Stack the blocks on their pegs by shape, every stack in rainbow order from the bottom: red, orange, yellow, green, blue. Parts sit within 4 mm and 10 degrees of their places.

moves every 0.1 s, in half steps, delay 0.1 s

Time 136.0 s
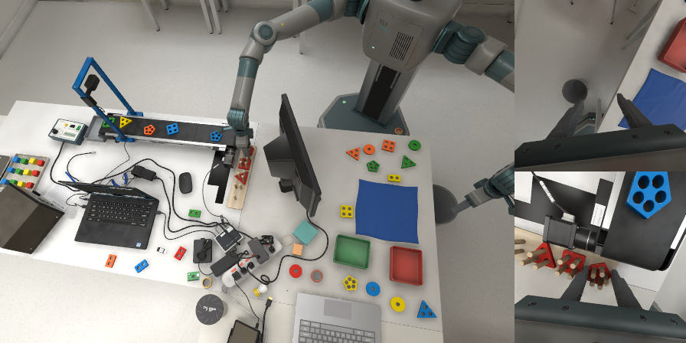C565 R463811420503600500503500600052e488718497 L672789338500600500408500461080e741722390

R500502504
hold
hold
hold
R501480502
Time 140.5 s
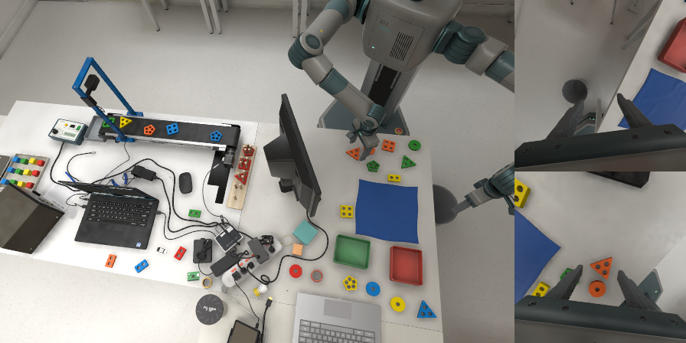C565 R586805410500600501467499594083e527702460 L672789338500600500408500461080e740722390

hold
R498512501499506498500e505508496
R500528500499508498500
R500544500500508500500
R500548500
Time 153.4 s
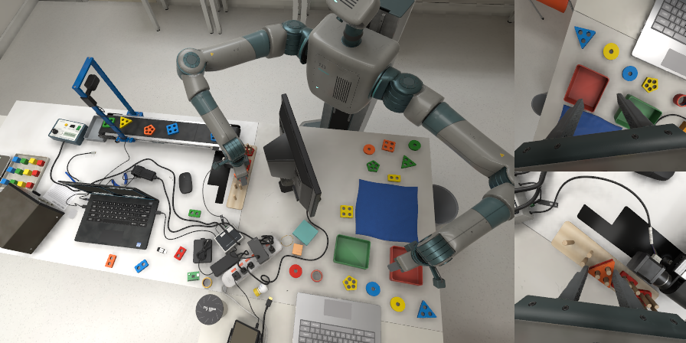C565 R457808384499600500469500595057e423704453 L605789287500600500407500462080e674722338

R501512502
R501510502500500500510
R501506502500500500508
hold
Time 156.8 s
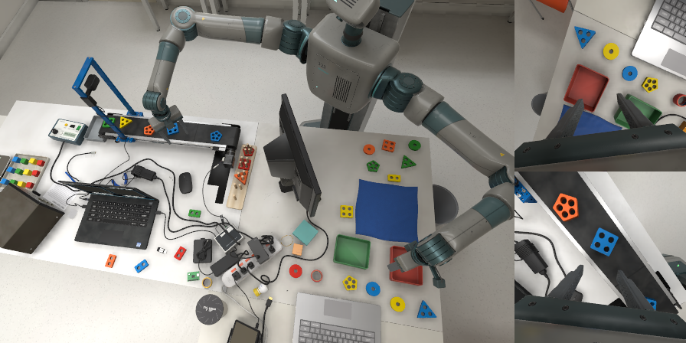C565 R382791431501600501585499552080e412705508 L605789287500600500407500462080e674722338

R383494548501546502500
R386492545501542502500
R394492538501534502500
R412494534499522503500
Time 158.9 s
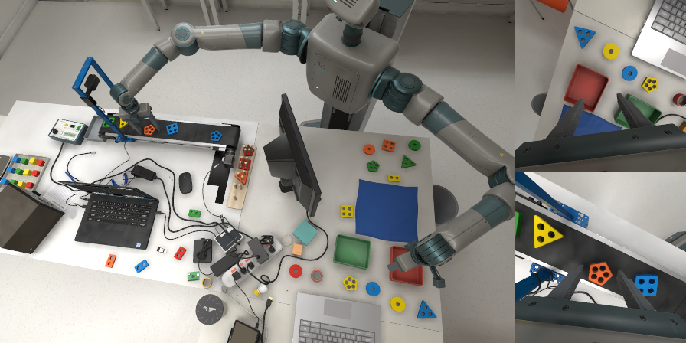C565 R346797445500600500599500513080e411714498 L605789287500600500407500462080e674722338

R503498501500500500460
R503498501500500500460
R501498502501500502490
R501498502501500502490
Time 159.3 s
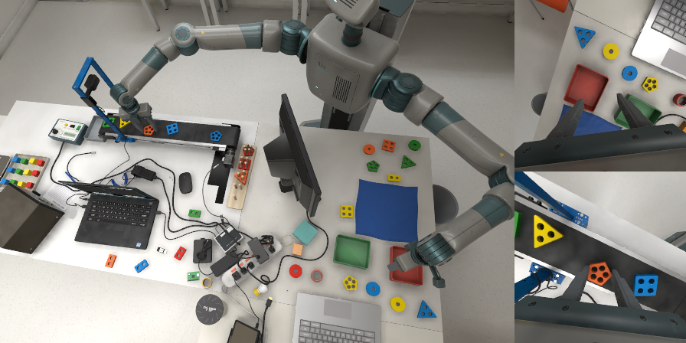C565 R346797445500600500599500513052e411714498 L605789287500600500407500462080e674722338

R501498502500500500490
hold
hold
hold
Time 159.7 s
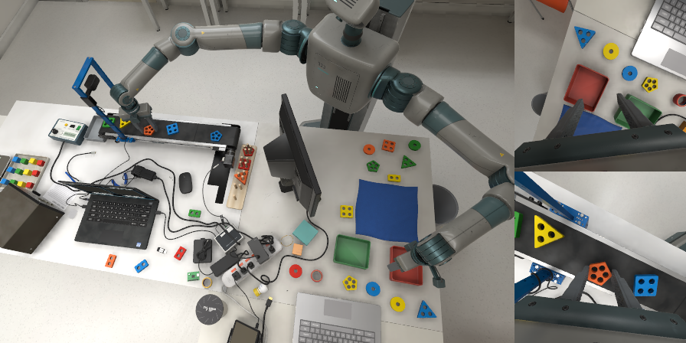C565 R346797445500600500599500513052e411714498 L605789287500600500407500462080e674722338

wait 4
R503498501
hold
hold
R505484502
R513470500
R539462494500502500500
R568464485500506500500
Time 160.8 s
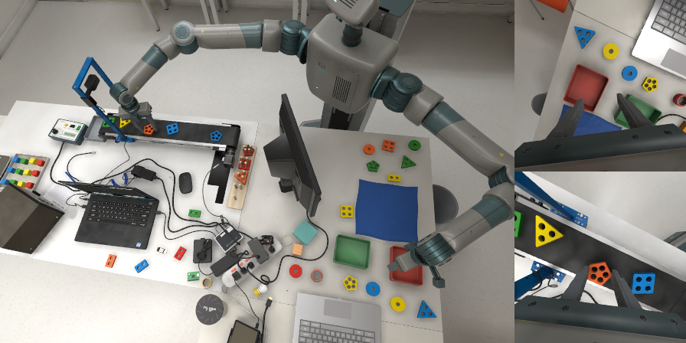C565 R347794445500600500599500513052e411713499 L605789287500600500407500462080e674722338

R597466475500514500500e508462547
R616468468500522500500
R626470463499528498500
R632474460499530498500
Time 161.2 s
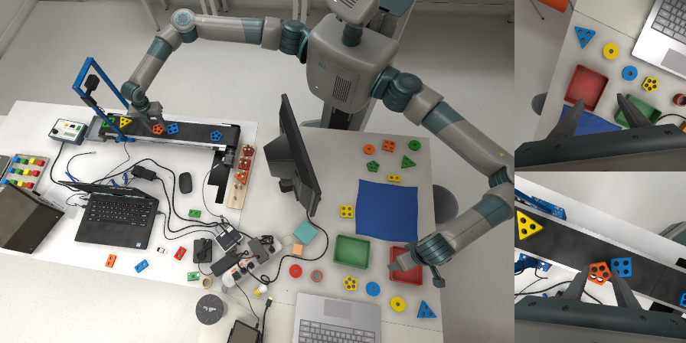C565 R364788440499600500600501504052e412707508 L605789287500600500407500462080e674722338

R633476462499532498500
R634478464498534496500e506474508
R633480466498536496500
R634482470500536496500
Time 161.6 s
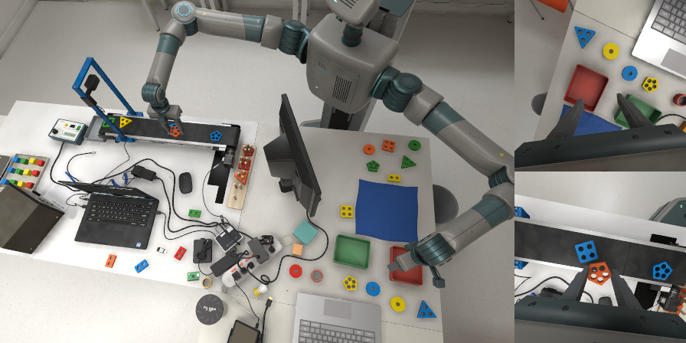C565 R387784433499600500599501484052e413703513 L605789287500600500407500462080e674722338

R635482472501538497500
R635484472501538497500
R636486473499540498500e504472471
R638486477499540498500
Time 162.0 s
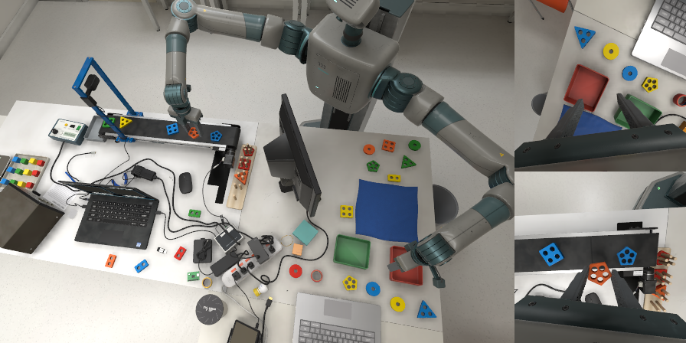C565 R410782429499600500593501462052e414699513 L605789287500600500407500462080e674722338

R637486480499540498500
R638488482501538497500
R637492480501538497500e506464439
R637494480499538498500e510462429
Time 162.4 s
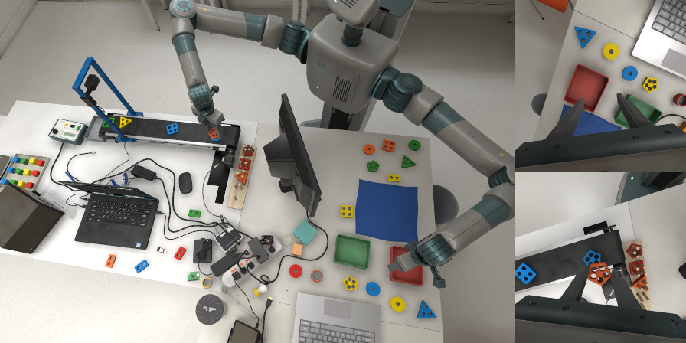C565 R434780425499600500581500442052e415693507 L605789287500600500407500462080e674722338

R635498481499536498500e512462421
R633504480499534498500e514468411
R616516479499530498500e514476406
R595530480499526498500e513490409
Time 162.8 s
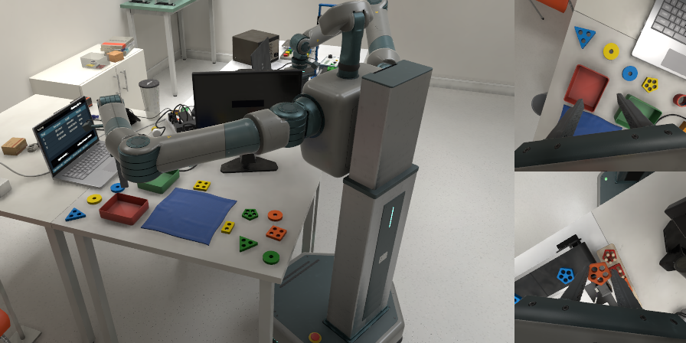C534 R542714692500600501417500444052e619620722 L388723564500600500475500597080e429656489

R477554445498520501500e428514505
R488572479498516501500
R499576506498512501500
R505568518498506501500
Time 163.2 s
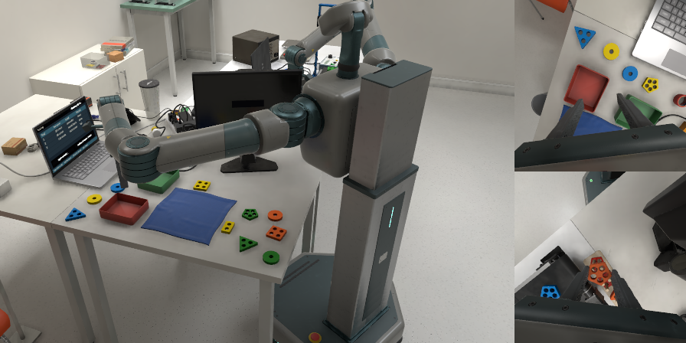C534 R538724683500600500411500455052e606621722 L388723564500600500475500597080e429656489

R507550517
R504534509
R502518503
hold
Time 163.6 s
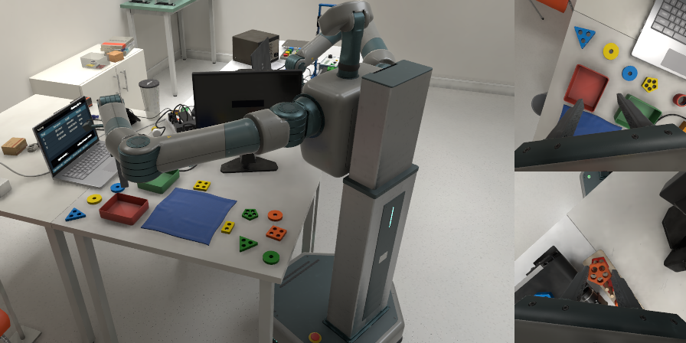C534 R539732686500600500410500457052e605628724 L388723565500600500475500597080e429656489

hold
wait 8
R504500502
hold
hold
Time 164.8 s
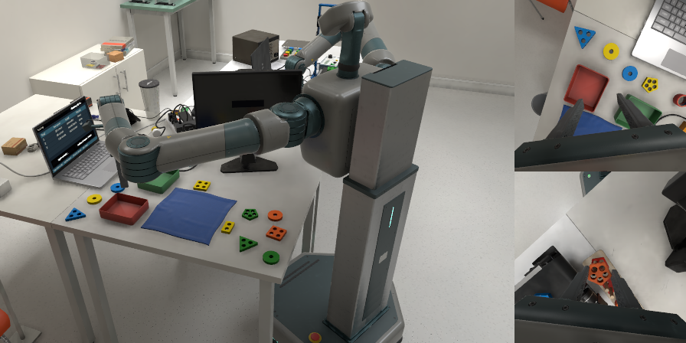C534 R539733686500600500410500457052e605629725 L388723564500600500475500597080e429656489

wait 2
R502500499
R502504499
R503508501503500501500
R503510501
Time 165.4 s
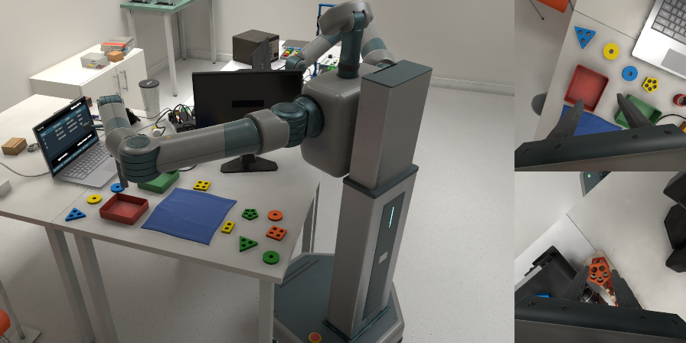C534 R539733686500600500410500457052e605629725 L388723564500600500475500597080e429656489

R504512499
R502512499e491504501
R502514499
R502514499
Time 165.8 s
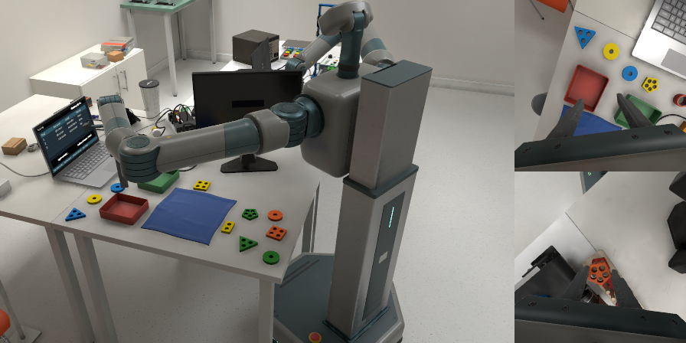C534 R539736686500600501410500457052e604630725 L388723564500600500475500597080e429656489

R503514501
R503512501e498520504
R503512501e498522504
R503512501e498524504
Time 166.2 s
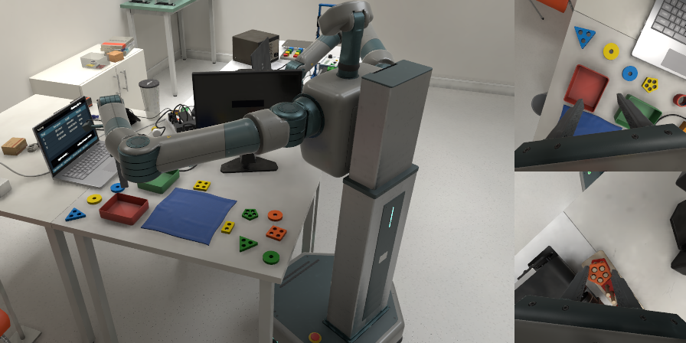C534 R539738686500600501410500456052e603632725 L388723564500600500475500597080e429656489

R502514499e499524506
R502512499
R503512501
R503512501
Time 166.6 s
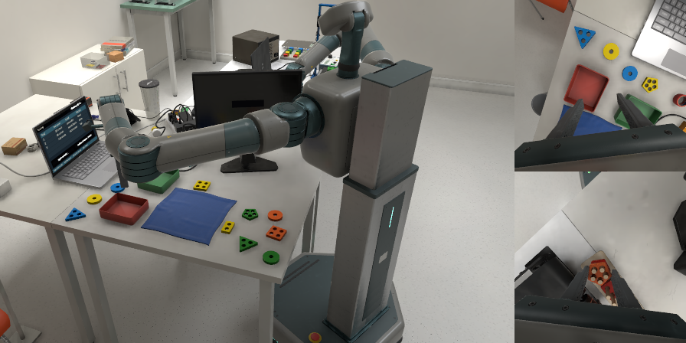C534 R539741686500600501410500457052e603636726 L388723564500600500475500597080e429656489

R503514501
R502514499
R502514499
R502512499500500500510
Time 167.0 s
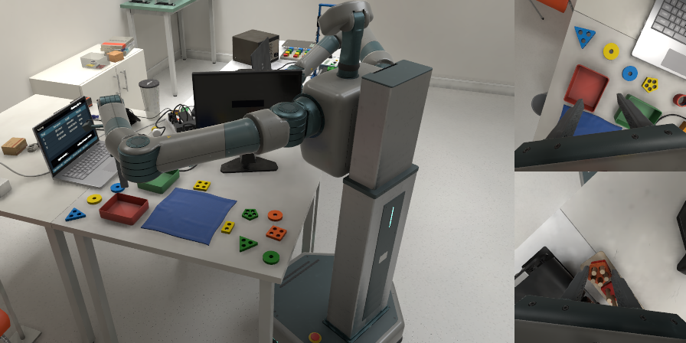C534 R539743686500600501410500457052e603638726 L388723564500600500475500597080e429656489

R504510499500500500509
hold
hold
R502498499
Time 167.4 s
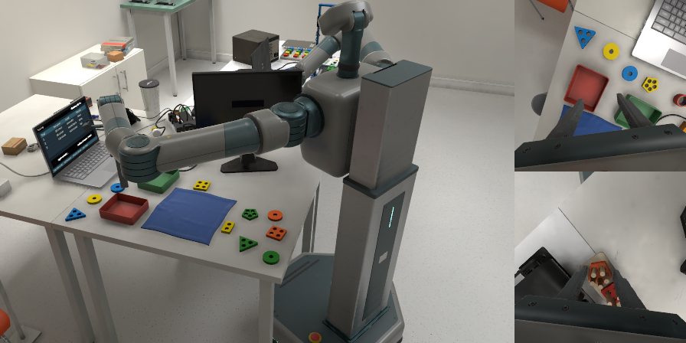C534 R539745686500600501410501457061e602639727 L388723564500600500475500597080e429656489

hold
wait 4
R503480501 L500498517
R503460501 L494498538
R502436499 L488498571500498500500
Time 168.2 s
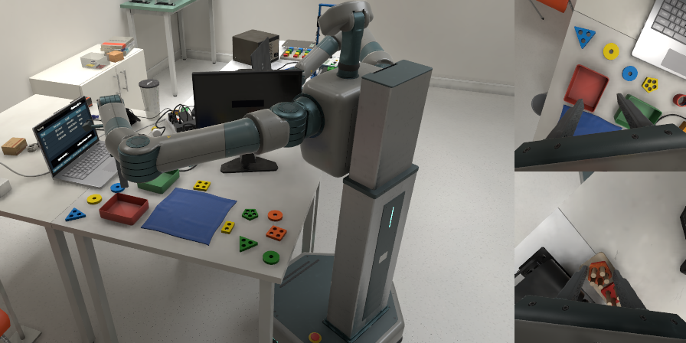C534 R539745686500600501410500457061e602639727 L388723565500600500475500597080e429656490

R502422499 L484500598
R504406499 L480500617500496500500
R512400504499498498515 L479500626501496502500
R530410523 L477502627499494503500
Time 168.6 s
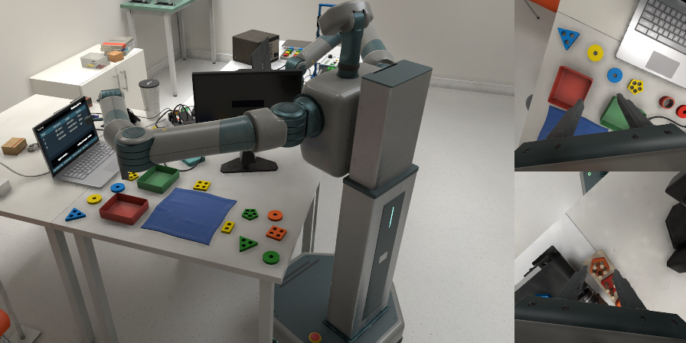C534 R539732686500600501410500457061e606631725 L385724580501600500474500597080e422656503

R551430547499496498500e590474490 L478508621e473498624
R571458573498496501500e616498489 L483528603501496502500
R584482588498494501500 L488548578501498502500
R589498596500494500500 L494562548501498502500
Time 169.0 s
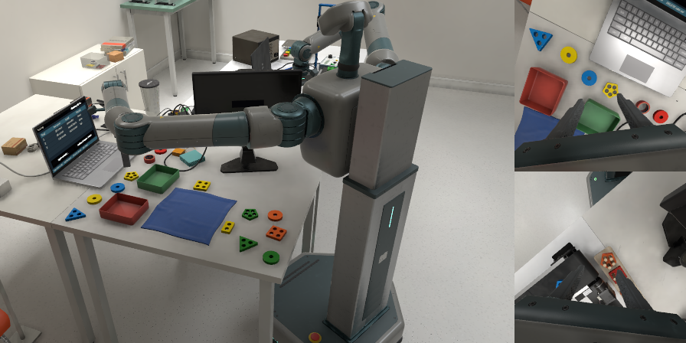C534 R546719693500600501411500455076e621626724 L381726601501600500472501596080e417656524

R591506598502494499500 L497564524
R591510598502494499500e606542479 L498552508
R589514599 L500536500
R589514599502496499500e590554476 L502518499
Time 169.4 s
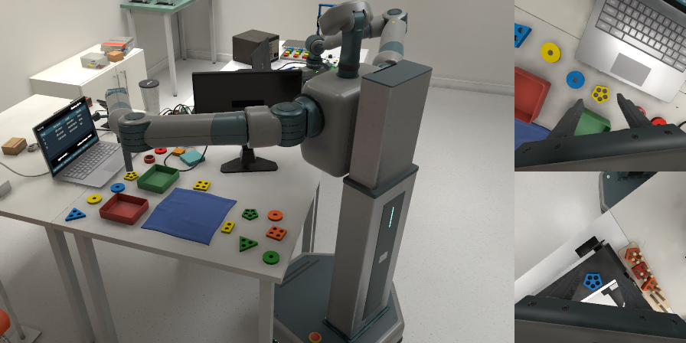C534 R561719710499600500413499451076e644633721 L380737608500600500471501596080e416660531

R590514601e581558474
R590512601501498497500e570550475
R592512600e560538474
R589508599502498499500e551530475
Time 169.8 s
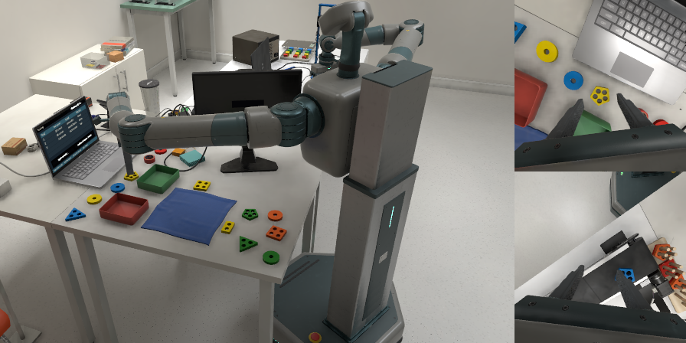C534 R576722728500600500414499450076e660643716 L380739608500600500471500596080e416661531

R589506599e540522478
R586504594e531516481
R581500590502502499500
R569498577
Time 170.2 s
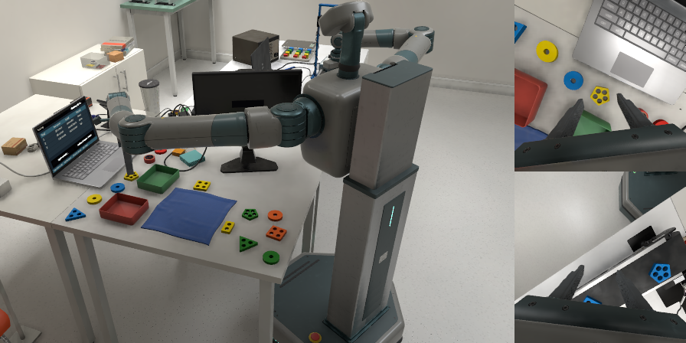C534 R591723746500600499414499449076e669648711 L380739608500600500471500596080e416662531

R557498563
R539498544
R526498528
R515498514
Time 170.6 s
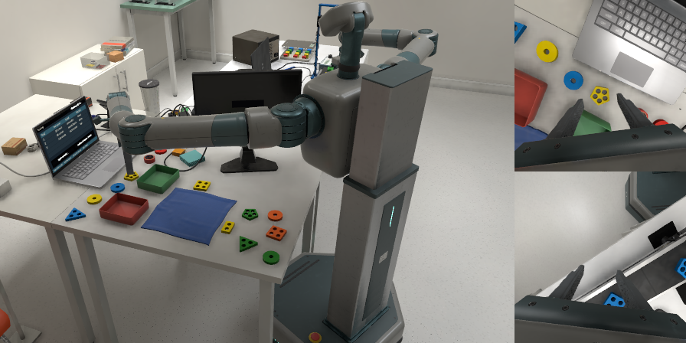C534 R602724758500600499414499450076e672650710 L380739608500600500471500596080e416662531

hold
hold
hold
hold
hold
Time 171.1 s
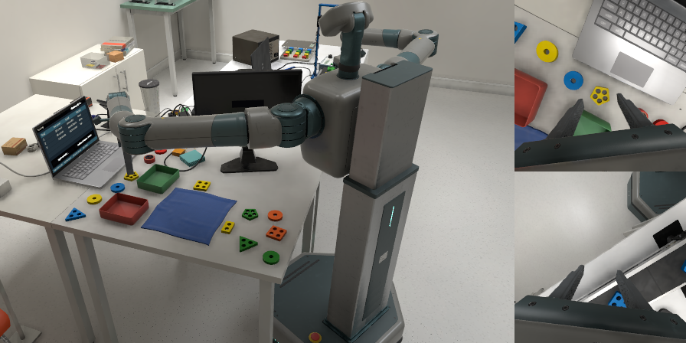C534 R604724760500600500414500450076e672650710 L380739608500600500471500596080e416662531

hold
R498496497 L498500497
hold
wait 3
L501514497500502500500
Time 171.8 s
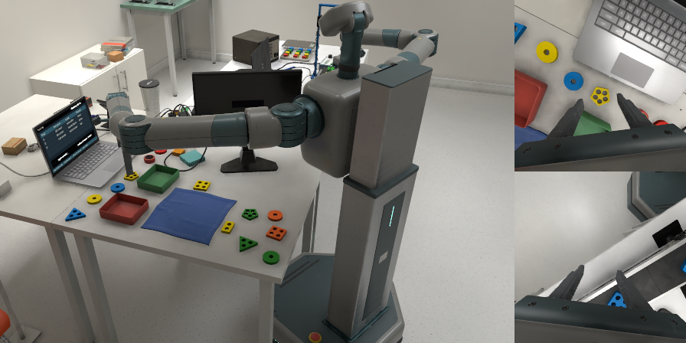C534 R603724760500600500414500450076e672650710 L379739608500600500471500596080e416662531

L499530498500506500500
L499546498500508500500
L501550497
L502542499
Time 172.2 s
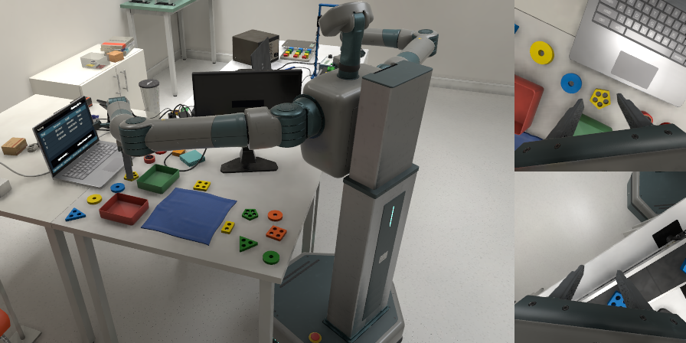C534 R603724760500600500414500450076e672650710 L379745607500600500474500597080e416664532

L502530499
L500514500
hold
L501500497
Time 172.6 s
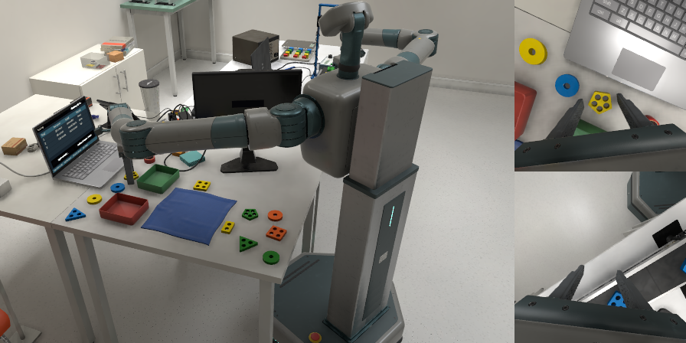C534 R603724760500600500414500450076e672650710 L379750608500600500474500597080e416666533

L501500497500500500460
R501498497 L501500497500500500460
L501500497500500500460
L502500499500500500490
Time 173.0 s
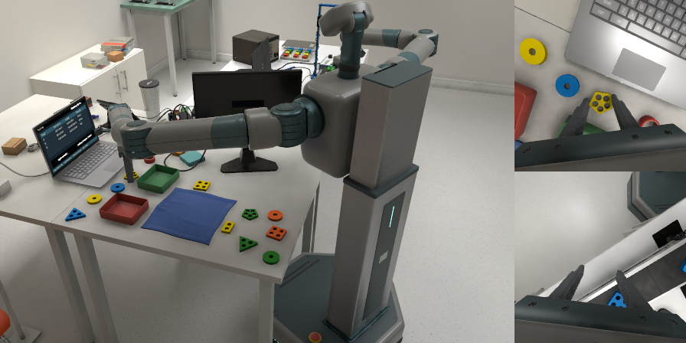C534 R603724760500600500414500450076e672650710 L379750607500600500474500597053e417666533

L502500499500500500490
L502500499500500500490
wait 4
L501482497e499486503
L501460497
L505424497
L514400495500502500500
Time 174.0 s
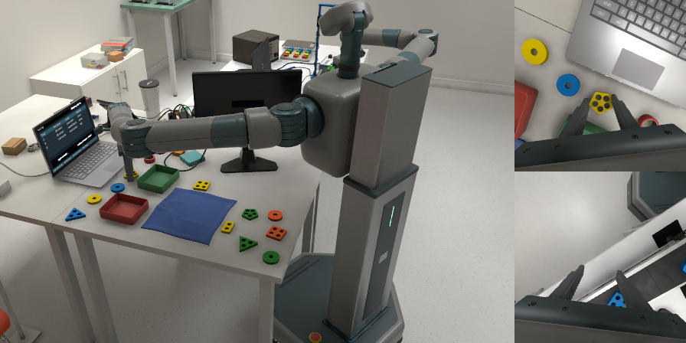C534 R603723760500600500414500450076e672649710 L379748607500600500474500597053e416665532

L531388489
L551392482500504500500
L580422472
L605454465501504497500
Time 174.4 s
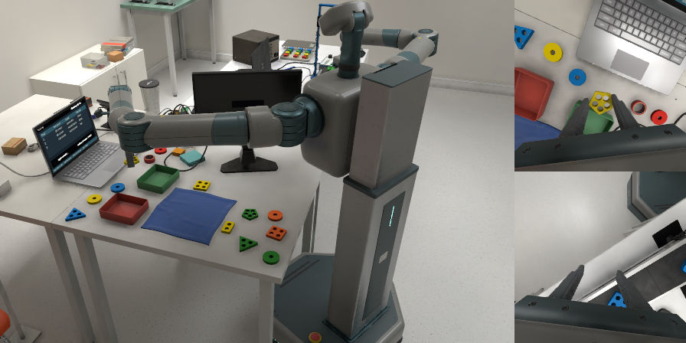C534 R603724760500600500414500450076e672649710 L383730606499600500475500597053e417658527

L621480461501504497500
L627492460499506496500e511496444
L632498459e511496452
L633500458499504496500e511494459
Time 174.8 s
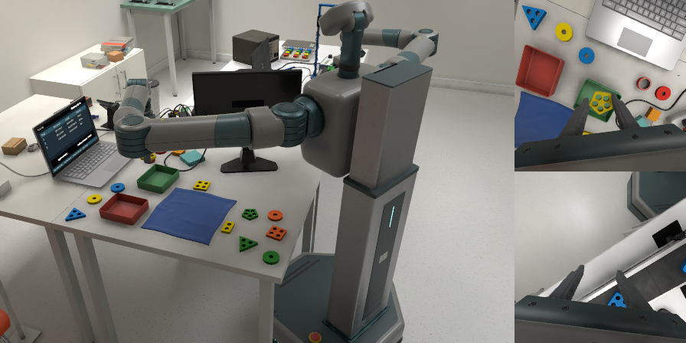C534 R603723760500600500414500450076e672649710 L403724601499600500478499598053e419656516

L633500458501504497500
L632498459501504497500
L627500460
L621500461498504497500
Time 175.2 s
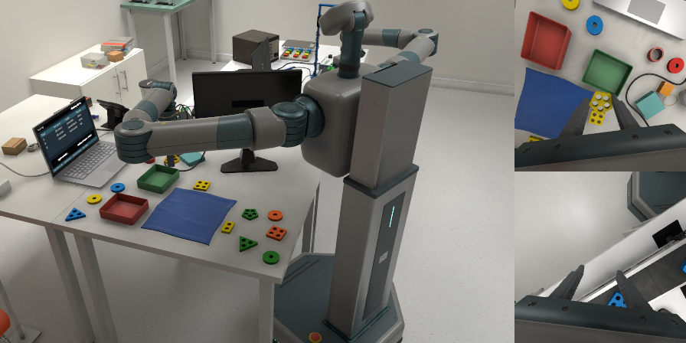C534 R603724760500600500414500450076e672649710 L425724594499600501480499598053e421655508

L605500465
L587500472
L561500480
L542500486
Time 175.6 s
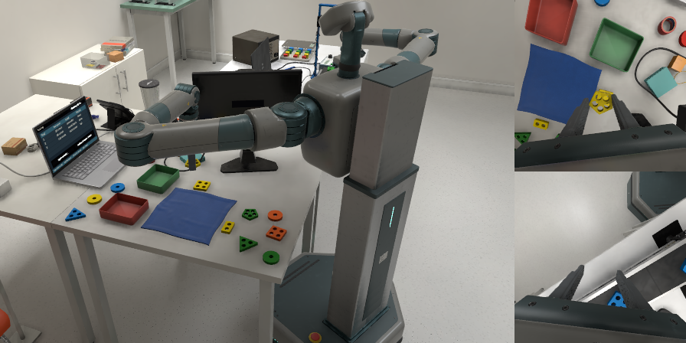C534 R603724760500600500414500450076e672649710 L444724588499600500482500598053e421655506

hold
L509500496
hold
hold
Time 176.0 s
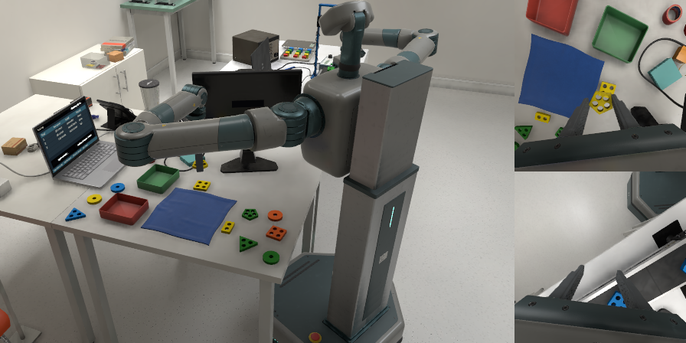C534 R603724760500600500414500450076e672649710 L449724587500600500482500598053e421656507

L501498497
hold
R501492497 L501494497e500488500
R501484497e497486502 L501484497e500482500
R501472497e497474502 L502472499e499470498
R502460499e497464502 L502462499e498464501
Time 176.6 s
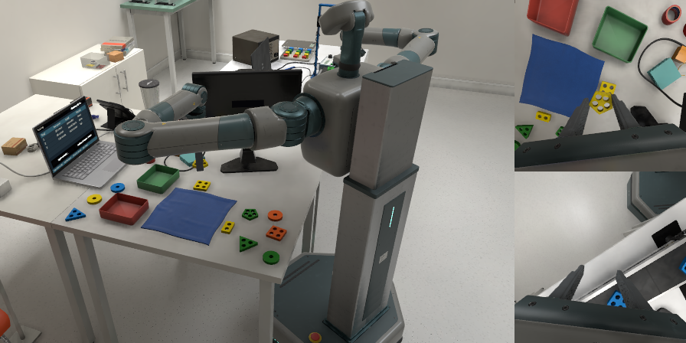C534 R603722760500600500414500450076e672649710 L449722587500600500482500598053e421654507

R502450499e497456502 L502452499e498458501
R502442499e497452502 L499444498e500454500
R501448497e497456502 L499448498e498456501
R499452498e497456502 L499452498e498456501
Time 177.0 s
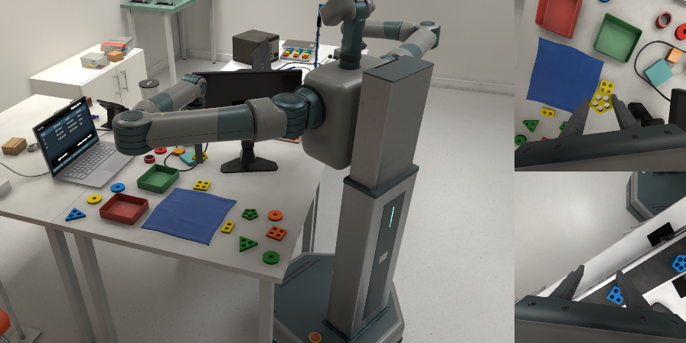C534 R603714760500600500414500450076e672642710 L449714587500600500482500598053e421647507

R501454497e497454502 L501454497e498454501
R499450498e497450502 L502452499e498452501
R501450497e497450502 L502452499e498452501
R501448497e497450502 L501450497e500454500
